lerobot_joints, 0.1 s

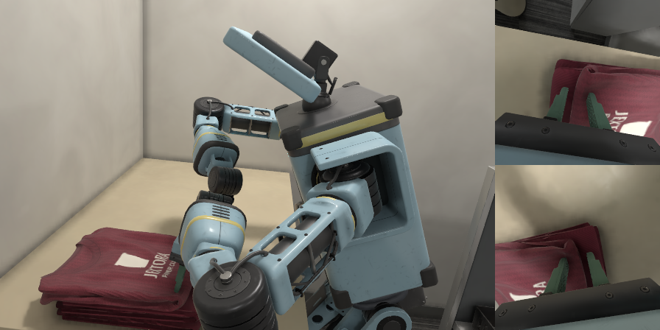R joints 119 5 -110 117 -106 76 29, 353 25 80, 22 -1 -98, -97 6 -22, 34. L joints 91 55 -85 139 -120 89 166, 364 204 81, 21 -1 -98, 97 -12 21, 34. Torso joints 434. Base. Camera 261 904 617, -1 -95 -31, -100 -2 9
{"right_j1.pos": 119.3, "right_j2.pos": 4.5, "right_j3.pos": -110.2, "right_j4.pos": 117.3, "right_j5.pos": -106.0, "right_j6.pos": 75.6, "right_j7.pos": 29.3, "right_grip.pos": 31, "left_j1.pos": 91.2, "left_j2.pos": 55.1, "left_j3.pos": -84.6, "left_j4.pos": 139.0, "left_j5.pos": -120.4, "left_j6.pos": 89.1, "left_j7.pos": 166.2, "left_grip.pos": 31, "t1.pos": 433.6, "forward.pos": 0.0, "left.pos": 0.0, "turn_left.pos": 0.0}

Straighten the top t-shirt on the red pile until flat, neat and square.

{"right_j1.pos": 118.8, "right_j2.pos": 4.5, "right_j3.pos": -110.8, "right_j4.pos": 117.0, "right_j5.pos": -106.7, "right_j6.pos": 75.3, "right_j7.pos": 29.3, "right_grip.pos": 31, "left_j1.pos": 90.6, "left_j2.pos": 55.1, "left_j3.pos": -85.0, "left_j4.pos": 138.7, "left_j5.pos": -121.3, "left_j6.pos": 88.6, "left_j7.pos": 166.1, "left_grip.pos": 31, "t1.pos": 433.6, "forward.pos": 0.0, "left.pos": 0.0, "turn_left.pos": 0.0}
